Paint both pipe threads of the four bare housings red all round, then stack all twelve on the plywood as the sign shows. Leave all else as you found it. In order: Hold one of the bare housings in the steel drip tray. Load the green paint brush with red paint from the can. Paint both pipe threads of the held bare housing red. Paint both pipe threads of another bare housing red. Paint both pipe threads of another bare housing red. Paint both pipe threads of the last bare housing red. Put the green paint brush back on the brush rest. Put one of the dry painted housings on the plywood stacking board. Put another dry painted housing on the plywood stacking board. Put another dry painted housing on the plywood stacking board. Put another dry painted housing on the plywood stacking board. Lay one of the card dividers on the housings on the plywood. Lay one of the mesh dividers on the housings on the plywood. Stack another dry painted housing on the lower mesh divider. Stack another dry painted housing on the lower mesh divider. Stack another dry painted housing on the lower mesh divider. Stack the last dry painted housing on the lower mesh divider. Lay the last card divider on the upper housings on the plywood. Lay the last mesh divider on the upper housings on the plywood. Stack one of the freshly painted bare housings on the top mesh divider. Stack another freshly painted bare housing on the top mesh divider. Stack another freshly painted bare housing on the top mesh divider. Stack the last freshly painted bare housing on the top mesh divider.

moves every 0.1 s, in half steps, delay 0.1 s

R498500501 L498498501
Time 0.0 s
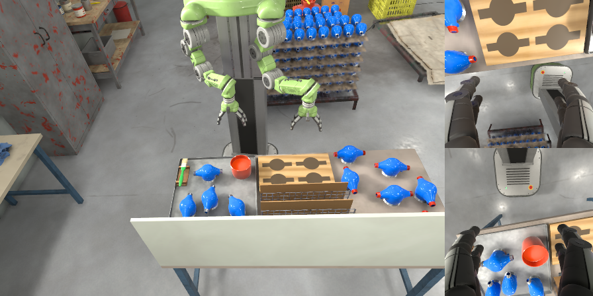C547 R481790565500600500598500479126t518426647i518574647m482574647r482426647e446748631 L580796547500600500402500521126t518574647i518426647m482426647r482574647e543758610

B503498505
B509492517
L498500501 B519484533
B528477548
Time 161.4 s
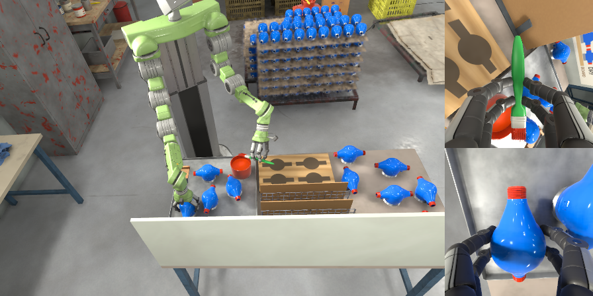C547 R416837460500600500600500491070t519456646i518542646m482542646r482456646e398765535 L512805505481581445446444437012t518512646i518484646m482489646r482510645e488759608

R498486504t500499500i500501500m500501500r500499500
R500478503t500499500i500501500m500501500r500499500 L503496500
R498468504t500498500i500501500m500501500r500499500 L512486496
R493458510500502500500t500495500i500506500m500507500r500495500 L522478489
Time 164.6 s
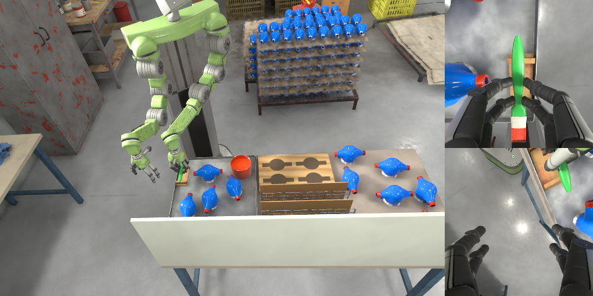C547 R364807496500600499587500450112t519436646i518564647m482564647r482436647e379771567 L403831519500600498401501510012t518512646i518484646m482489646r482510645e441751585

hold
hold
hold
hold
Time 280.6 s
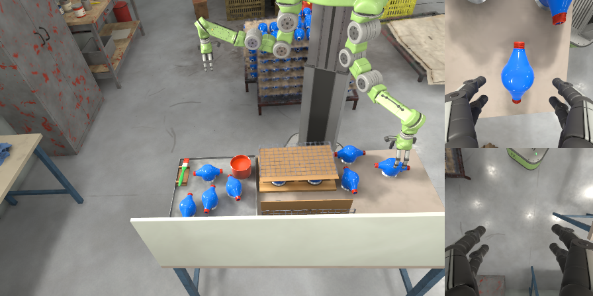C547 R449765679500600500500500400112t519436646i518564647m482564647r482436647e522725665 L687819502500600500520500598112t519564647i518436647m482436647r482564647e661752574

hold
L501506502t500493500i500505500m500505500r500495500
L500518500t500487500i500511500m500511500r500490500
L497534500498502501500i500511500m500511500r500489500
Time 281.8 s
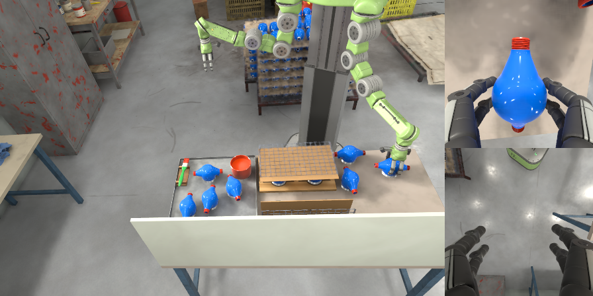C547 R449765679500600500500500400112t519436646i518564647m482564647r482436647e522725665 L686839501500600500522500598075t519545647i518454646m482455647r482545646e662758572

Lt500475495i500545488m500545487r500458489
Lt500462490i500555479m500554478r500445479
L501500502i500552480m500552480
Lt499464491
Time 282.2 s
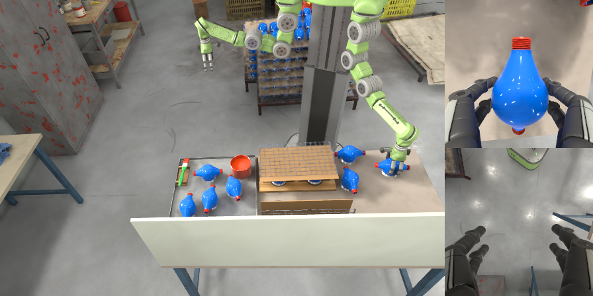C547 R449765679500600500500500400112t519436646i518564647m482564647r482436647e522725665 L686839501500600500522500598070t519544646i518458646m482459646r482543646e662758572

Li500552480
hold
hold
hold
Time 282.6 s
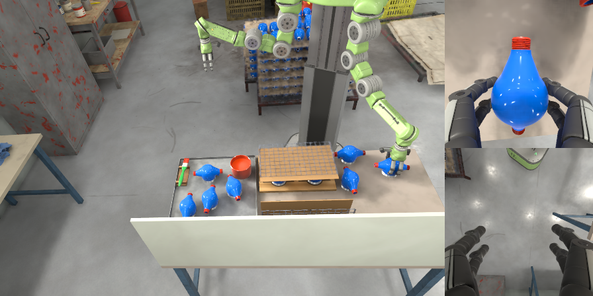C547 R449765679500600500500500400112t519436646i518564647m482564647r482436647e522725665 L686839501500600500522500598070t519544646i518458646m482459646r482543646e662758572

hold
L500500500
hold
hold
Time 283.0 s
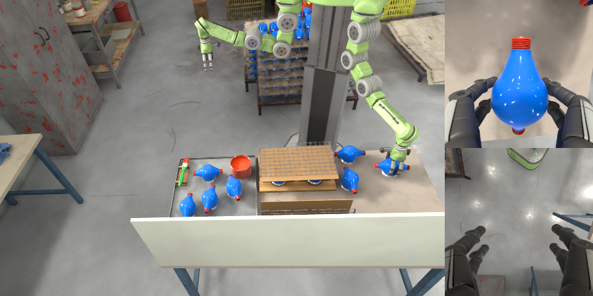C547 R449765679500600500500500400112t519436646i518564647m482564647r482436647e522725665 L686839501500600500522500598070t519544646i518458646m482459646r482543646e662758572

hold
L500484500
L497466500
L488448491
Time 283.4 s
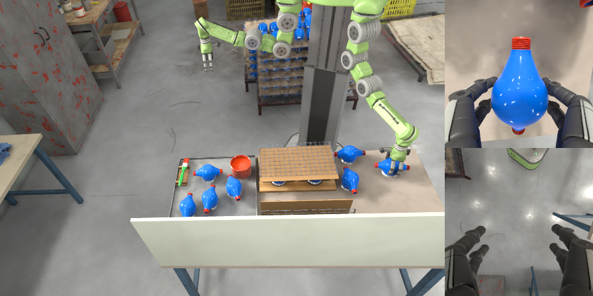C547 R449765679500600500500500400112t519436646i518564647m482564647r482436647e522725665 L685838501500600500522500598070t519544646i518458646m482459646r482543646e661757572

L475442487
L453432475500496500500
L434432470500494500500
L418436464500494500500
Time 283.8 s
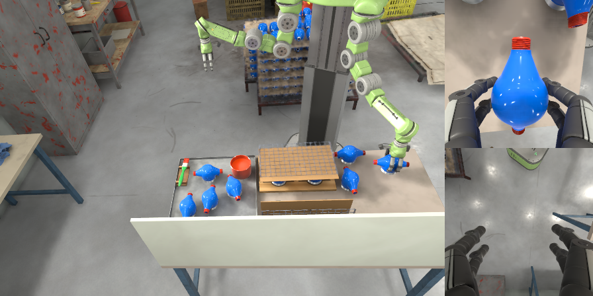C547 R450765679500600500500500400112t519436646i518564647m482564647r482436647e522725665 L678826497500600500520500598070t519544646i518458646m482459646r482543646e659753571

L409442463501494502500
L403446465
L398450472498498501500
L396454479498498501500
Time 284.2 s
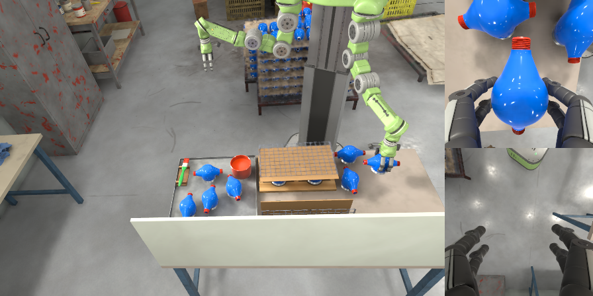C547 R449765679500600500500500400112t519436646i518564647m482564647r482436647e522725665 L659815490500600500517500599070t519544646i518458646m482459646r482543646e653747566

L395458484
L395458487501498502500
L394462493
L393464498
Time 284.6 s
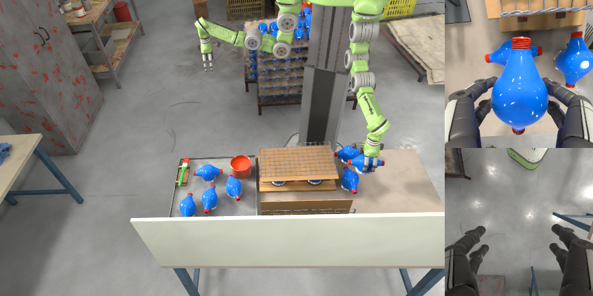C547 R449765679500600500500500400112t519436646i518564647m482564647r482436647e522725665 L636807486500600500515500599070t519544646i518458646m482459646r482543646e645742562

L391466505498498501500
L392466509
L391468515
L393470521501498502500
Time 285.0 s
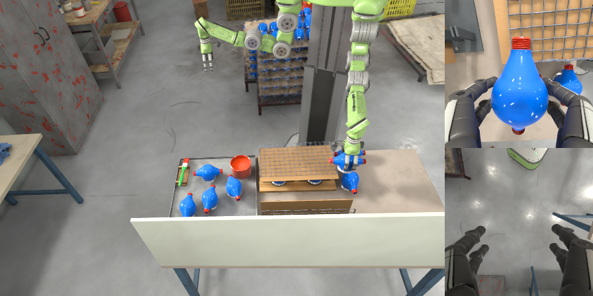C547 R449765679500600500500500400112t519436646i518564647m482564647r482436647e522725665 L613801487501600500514500599070t519544646i518458646m482459646r482543646e637738561

L394472525
L396474531
L398476537
L399478542500498503500
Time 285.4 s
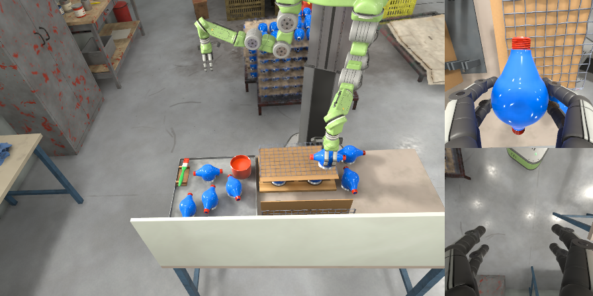C547 R449765679500600500500500400112t519436646i518564647m482564647r482436647e522725665 L590797493501600500513500599070t519544646i518458646m482459646r482543646e627733561

L399478546
L402480552501498502500
L405484557501498502500
L406488561
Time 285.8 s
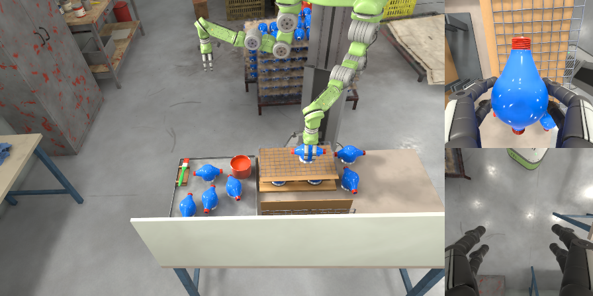C547 R449765679500600500500500400112t519436646i518564647m482564647r482436647e522725665 L569793503500600500512500599070t519544646i518458646m482459646r482543646e617729563

L408490565500496500500
L415496570500496500500
L420502570500494503500
L434510562500494503500
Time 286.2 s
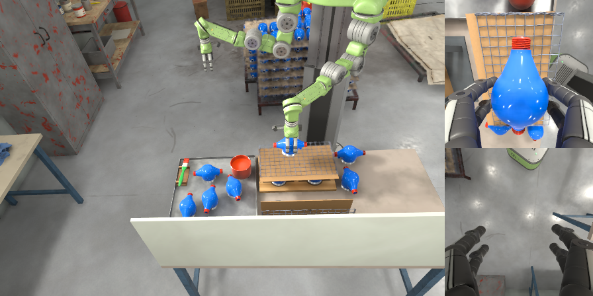C547 R449765679500600500500500400112t519436646i518564647m482564647r482436647e522725665 L549793516501600500509500600070t519544646i518458646m482459646r482543646e608727567

L449516552501494502500
L471522535
L486522518
L498514507
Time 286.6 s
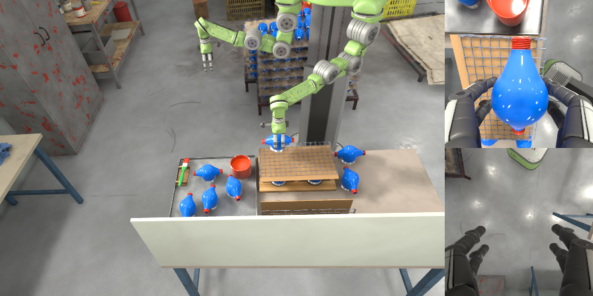C547 R449765680500600500500500400112t519436646i518564647m482564647r482436647e522724665 L539799526500600500505500600070t519544646i518458646m482459646r482543646e603728569

hold
hold
hold
hold
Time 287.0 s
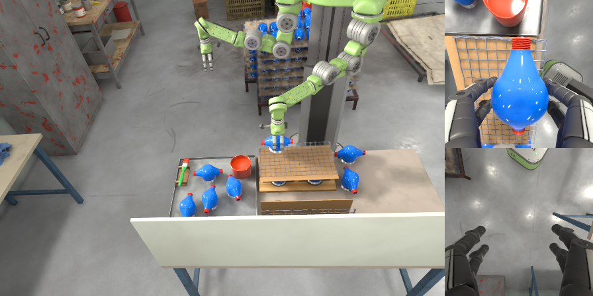C547 R449765679500600500500500400112t519436646i518564647m482564647r482436647e522724665 L539800526500600500506500600070t519544646i518458646m482459646r482543646e603728569

hold
L504492502
hold
hold
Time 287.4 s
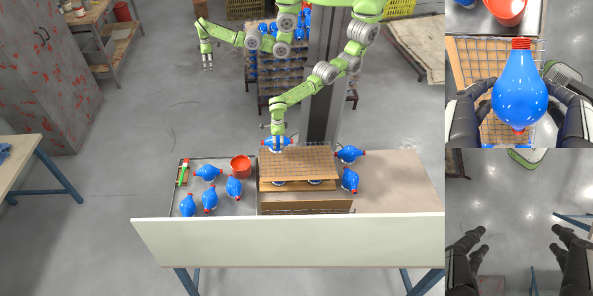C547 R449765679500600500500500400112t519436646i518564647m482564647r482436647e522724665 L539799526500600500506500600070t519544646i518458646m482459646r482543646e603728569

hold
Re497498500 L506508501e499516498
L506522501
L506534501
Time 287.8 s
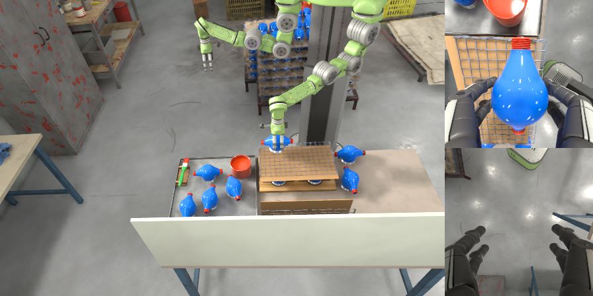C547 R449765679500600500500500400112t519436646i518564647m482564647r482436647e522724665 L539801526500600500506500600070t519544646i518458646m482459646r482543646e603731569

L504536499498500501500
L504532499
L504520502
L501504502
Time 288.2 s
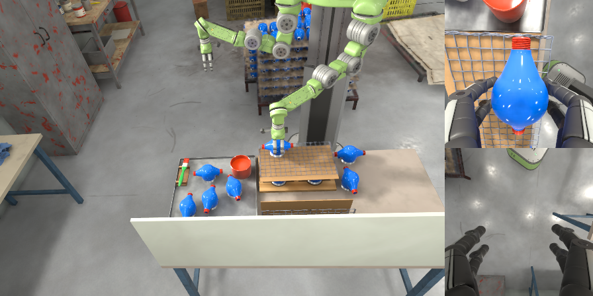C547 R449765679500600500500500400112t519436646i518564647m482564647r482436647e522724665 L539809526500600500506500600070t519544646i518458646m482459646r482543646e603734569

L504498502
hold
hold
L503498500t499473495i501541488m501541488r501457488
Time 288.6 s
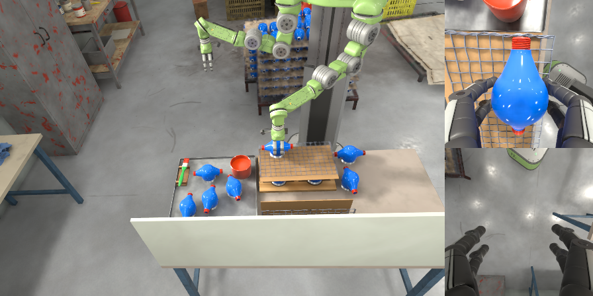C547 R449765680500600500500500400112t519436646i518564647m482564647r482436647e522724665 L539810526500600500506500600070t519544646i518458646m482459646r482543646e603734569

L503494500t500491499i500515498m500515498r500484498e497504500
L504488502t500501500i500499500m500499500r500500501e500506500
Re497500500 L504480502t500501500i500499500m500499500r500501500e500506500
L503466500t500501500i500499500m500499500r500501500
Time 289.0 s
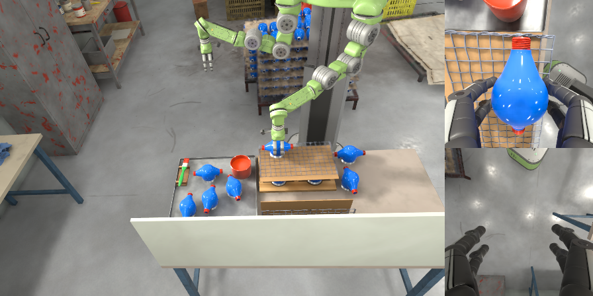C547 R449765679500600500500500400112t519436646i518564647m482564647r482436647e522724665 L539808526500600500506500600075t519546646i518456646m482457646r482546647e604736569

L507458500500502500500t500502500i500499500m500499500r500501500
L515452496500506500500t500505500i500494500m500494500r500504500
L525448493500510500500t500510500i500489500m500488500r500510500
L544442485497520500500t499514500i500484500m500483500r500515500
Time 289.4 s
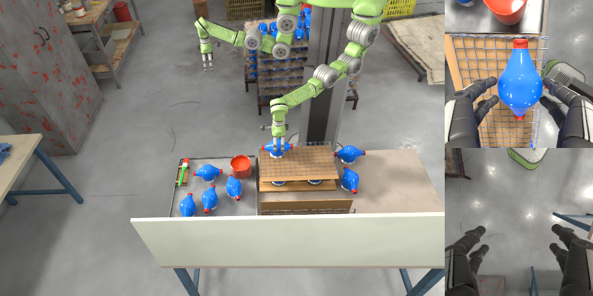C547 R449765680500600500500500400112t519436646i518564647m482564647r482436647e522724665 L542798525499600499510501600085t519552646i518451647m482451647r482550647e606733570

L560440477497528500500t499513500i500485500m500485500r500514500
L575450470496534501500m500490500
L585464466496538501500t500503500
L592480465496540501500
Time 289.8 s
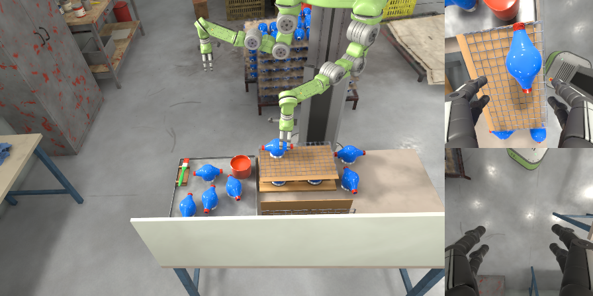C547 R449765679500600500500500400112t519436646i518564647m482564647r482436647e522724665 L553789520498600497529504596111t518564646i518437647m482437647r482563647e616732572

L592488463496538501500
L592498463496538501500
L592504463496538501500
L593510464496538501500
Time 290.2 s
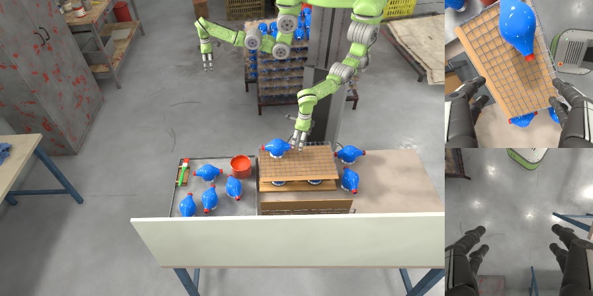C547 R449765680500600500500500400112t519436646i518564647m482564647r482436647e522724665 L572787512495600494554508584112t518564646i518436647m482436647r482563647e627736573

L594514461496538501500
L594518461496538501500
L594522461497538502500
L592526463497538502500
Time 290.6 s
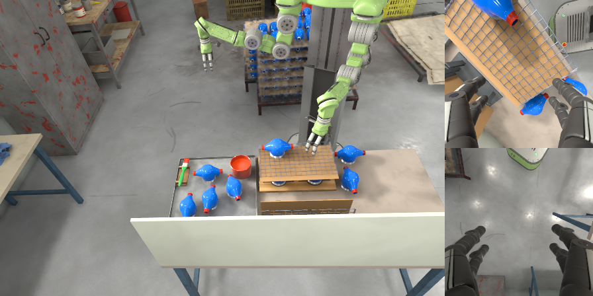C547 R449765680500600500500500400112t519436646i518564647m482564647r482436647e522724665 L593791503491599493577511563112t518564646i518436647m482436647r482563647e636741574

L592530463497538502500
L592536463497538502500
L589540462495538504500
L587544462496538505500
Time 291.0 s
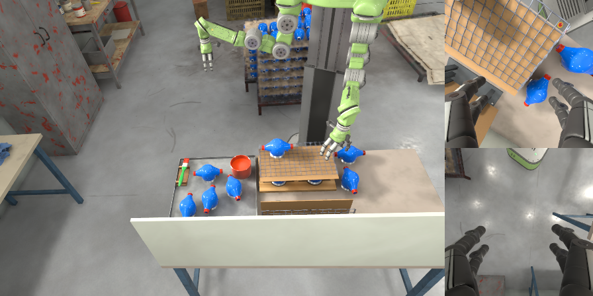C547 R449765680500600500500500400112t519436646i518564647m482564647r482436647e522724665 L610797496487599495590514542112t518564646i518436647m482436647r482563647e643746572

L583548464498538504500
L577554466498538504500
L570558470497536502500
L552554476497530502500
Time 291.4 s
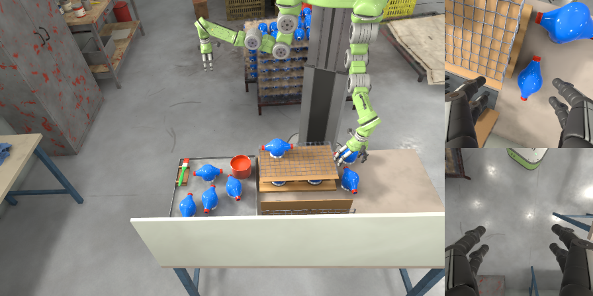C547 R449765679500600500500500400112t519436646i518564647m482564647r482436647e522724665 L626808489482598498597518516112t518564646i518436647m482436647r482563647e648751566

L534548485498522501500
L517542492498512501500
L506534498
L502518499
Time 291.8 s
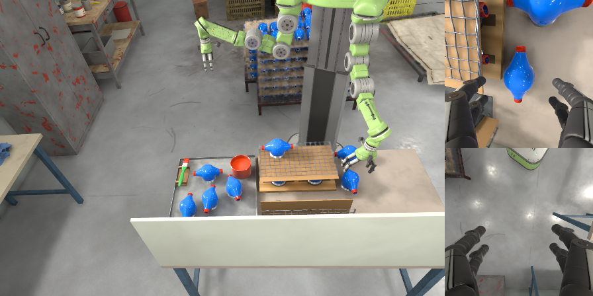C547 R449765679500600500500500400112t519436646i518564647m482564647r482436647e522724665 L632819485480598500598520502112t518564646i518436647m482436647r482563647e649754563

hold
hold
hold
hold
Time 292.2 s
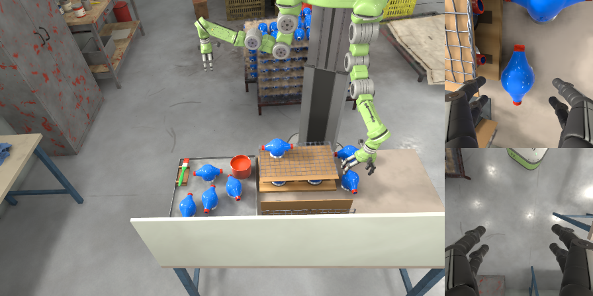C547 R449765679500600500500500400112t519436646i518564647m482564647r482436647e522724665 L632819485480598499598520502112t518564646i518436647m482436647r482563647e649754563

L501500502
hold
hold
L501500502
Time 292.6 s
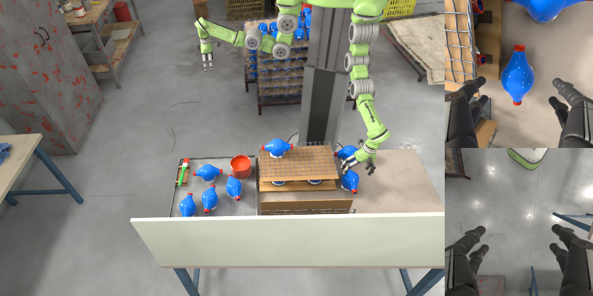C547 R449765679500600500500500400112t519436646i518564647m482564647r482436647e522724665 L632820485481598499598519503112t518564646i518436647m482436647r482563647e649754563

hold
hold
L499512498500502500500t500496500i500503500m500502500r500498500e498490494
L496526498t500490500i500508500m500508500r500492500
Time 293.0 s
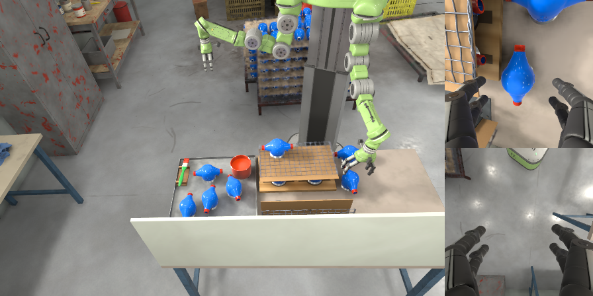C547 R449765679500600500500500400112t519436646i518564647m482564647r482436647e522724665 L632820485480598499598520502112t518564646i518436647m482436647r482563647e649753562

L492542499500502500500t500487500i500512500m500511500r500489500
L489556498500502500500i500512500m500511500r500489500
L489562498t500495500i500512500m500511500r500489500
L489558498499502498500t500497500i500512500m500512500r500489500
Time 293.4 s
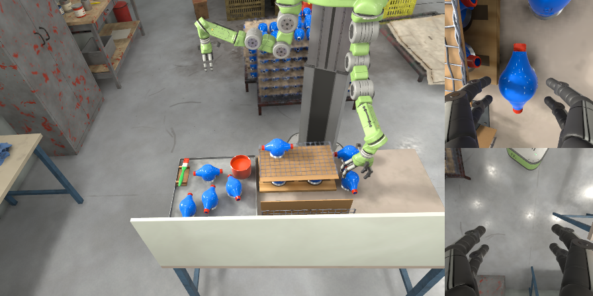C547 R449765679500600500500500400112t519436646i518564647m482564647r482436647e522724665 L629830485481598500598519501087t518551646i518448647m482447647r482552647e648755560

L493546500t500496500i500511500m500512500r500489500
L496530501t500494500i500505500m500505500r500495500
L500516503t500492500i500499500m500499500r500501500
Lt500502500i500502500m500502500r500498500
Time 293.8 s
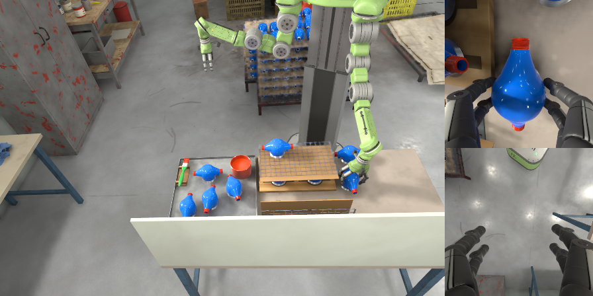C547 R449765679500600500500500400112t519436646i518564647m482564647r482436647e522724665 L628838485482598500598518500076t518547647i518455647m482456647r482546647e647757559

Lt500489500i500523497m500524497r500476497
Lt500475496i500544489m500544488r500456489
Lt500463491i500555480m500555479r500444479
Li500553480r500444479
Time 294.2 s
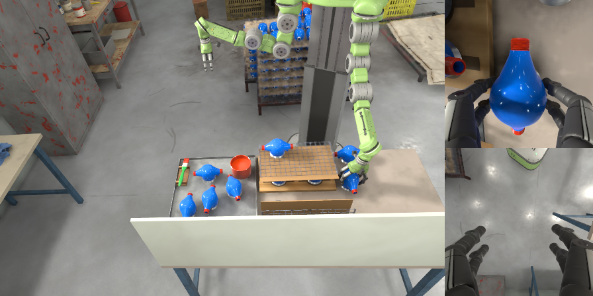C547 R449765679500600500500500400112t519436646i518564647m482564647r482436647e522724665 L627839485482598500598518500071t519545647i518458646m482458646r482545646e647757559

hold
hold
hold
L503480500e500484497
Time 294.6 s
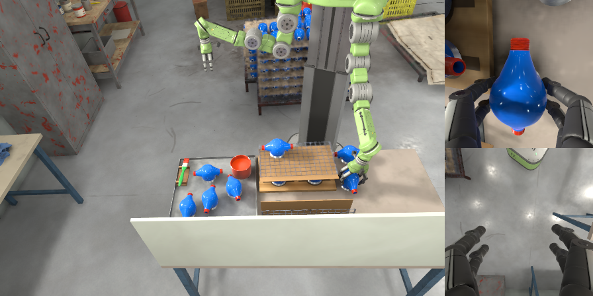C547 R449765680500600500500500400112t519436646i518564647m482564647r482436647e522724665 L627839485482598500598518500070t519544646i518458646m482458646r482544646e647757559

L503462500
L500446497500498503500
L502442503501494502500
L500434503498486501500
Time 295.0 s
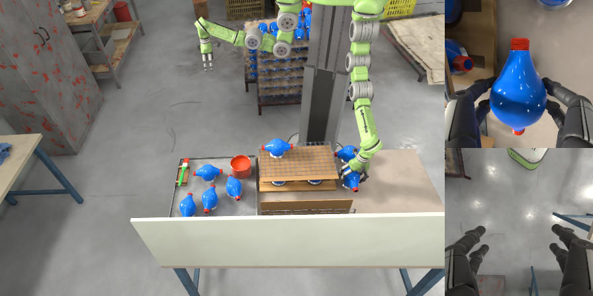C547 R449765679500600500500500400112t519436646i518564647m482564647r482436647e522724665 L628832485481598501598519501070t519544646i518458646m482458646r482544646e647754560

L498434507500476500500
L492434509500468500500
L487434510500462500500
L481436512500460500500
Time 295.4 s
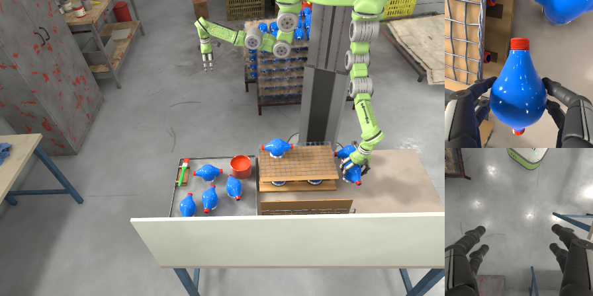C547 R449765679500600500500500400112t519436646i518564647m482564647r482436647e522724665 L626818486482598495595519523070t519544646i518458646m482458646r482544646e647751566

L478440514501460502500
L472446516500460503500
L468450517500460503500
L463454521500462500500
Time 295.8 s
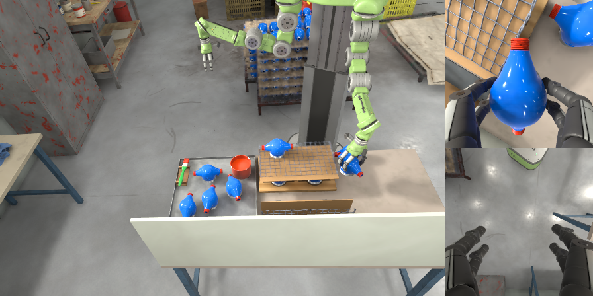C547 R449765679500600500500500400112t519436646i518564647m482564647r482436647e522724665 L621808489483598491586520547070t519544646i518458646m482458646r482544646e646747571

L460456523500462500500
L456460528501460502500
L453462531501460502500
L452464536500460500500
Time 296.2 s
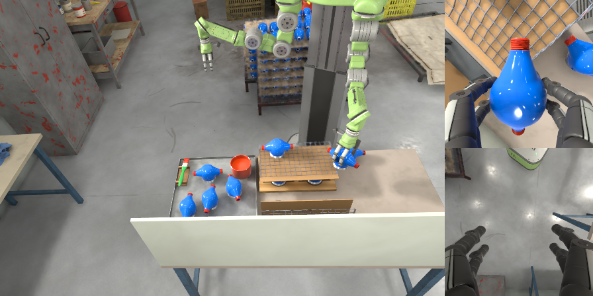C547 R449765679500600500500500400112t519436646i518564647m482564647r482436647e522724665 L612800494486598486569520569070t519544646i518458646m482458646r482544646e643744576

L450468540500460500500
L451472547501460502500
L450476553501460502500
L450480560501460502500
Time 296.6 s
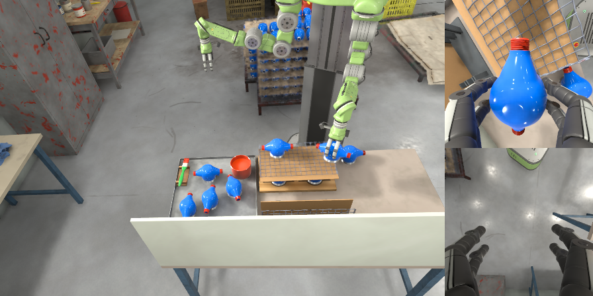C547 R449765679500600500500500400112t519436646i518564647m482564647r482436647e522724665 L601794502491598483546520586070t519544646i518458646m482458646r482544646e641741583

L451486565500460500500
L455494567500462500500
L460502566500462503500
L470510556501468502500
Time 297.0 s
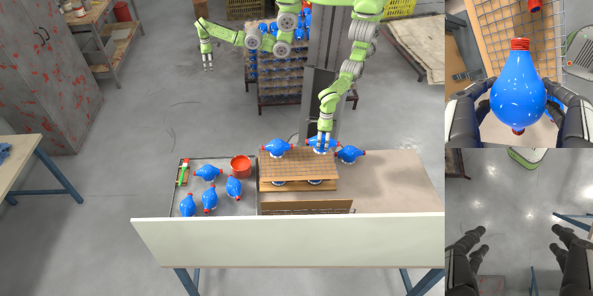C547 R449765680500600500500500400112t519436646i518564647m482564647r482436647e522724665 L590793517497598480517520596070t519544646i518458646m482458646r482544646e641742589

L480516543501476502500
L489522526500486500500
L498524514
L502514506501500502500
